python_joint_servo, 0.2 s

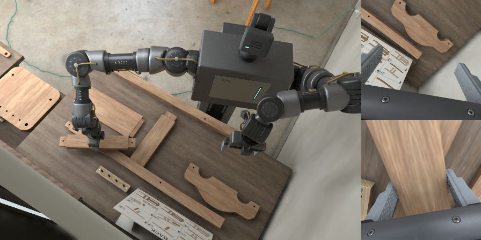R joints 66 86 -109 99 -48 -9 3, 288 -605 78, 0 -1 -100, -99 -13 0, 70. L joints 145 4 -110 111 -53 45 -157, 386 17 520, 0 0 -100, 0 100 0, 110. Torso joints 869. Base. Camera 772 -229 1551, -42 1 -91, -13 99 7
right.servo_j([1.153, 1.493, -1.897, 1.728, -0.840, -0.149, 0.056])
right.gripper.move(0.070)
left.servo_j([2.531, 0.068, -1.912, 1.938, -0.923, 0.794, -2.739])
left.gripper.move(0.110)
torso.move(0.869)
base.move(0.000, 0.000, 0.000)

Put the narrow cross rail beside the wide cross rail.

right.servo_j([1.209, 1.463, -1.985, 1.913, -0.841, -0.277, 0.039])
right.gripper.move(0.055)
left.servo_j([2.531, 0.070, -1.912, 1.940, -0.922, 0.793, -2.739])
